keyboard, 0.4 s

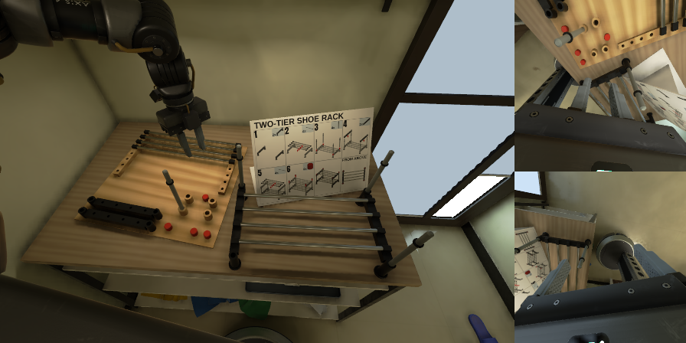R 482 311 155, 0 100 0, 34 0 -94, 110. L -167 422 444, 8 99 -14, 74 3 68, 32. Head 13 49. Camera 705, 0 76 65, 100 0 0

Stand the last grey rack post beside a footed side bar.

L> a49 f9 s19 k3 e14 l3
